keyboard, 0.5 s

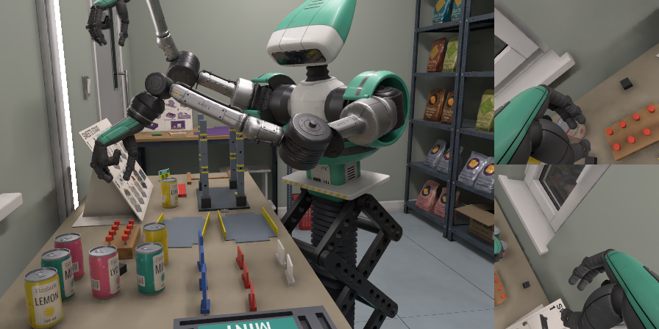R -345 -92 1154, 0 100 0, -78 0 -63, 34, tips 15 22 125, 24 71 125, 6 71 125, -10 40 66, -21 39 60. L -292 215 946, -1 100 0, 99 1 15, 22, tips 15 -28 124, 23 -65 126, 6 -65 125, -10 -40 66, -22 -39 59. Base. Camera 1229, 0 20 98, 100 2 0

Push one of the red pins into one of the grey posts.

R> x1 L> d5 f86 s3
